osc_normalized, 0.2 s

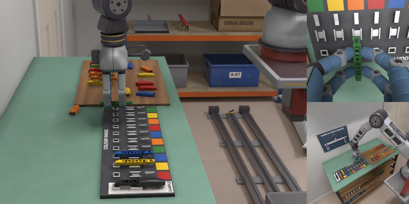R 795 244 66, -2 0 -100, 2 100 0, 7, tips 18 -12 146, 18 11 146, -18 12 146, -18 -12 146. Base. Camera 798 1325 511, -8 -92 -38, -100 8 2

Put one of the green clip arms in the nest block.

[-0.069, 0.286, -0.003, -0.005, 0.003, 0.012, 1.00, 0.000, 0.000, 0.000, 0.000, 0.000, 0.000, 0.000, 0.000, 0.000, 0.000, 0.000, 0.000, 0.000, 0.000, 0.000]
